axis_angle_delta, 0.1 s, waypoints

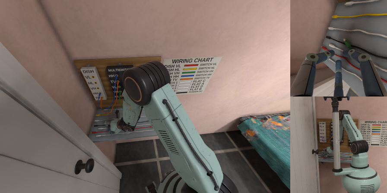R 487 258 892, 54 52 -66, -32 -59 -74, 25, tips 0 -21 147, 18 11 146, -18 10 147. Base. Head -25 43. Camera 47 175 1544, 66 -31 -69, -42 -91 0

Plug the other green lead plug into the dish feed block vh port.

position: 4.2 -1.3 -0.9; rotation: 0.44 0.40 -0.80 12.7; gripper: 2.5; thumb: 0.0 0.0 0.0; index: 0.0 0.0 0.0; middle: 0.0 0.0 0.0
base: 0.0 0.0 0.0
head: 0.2 0.0
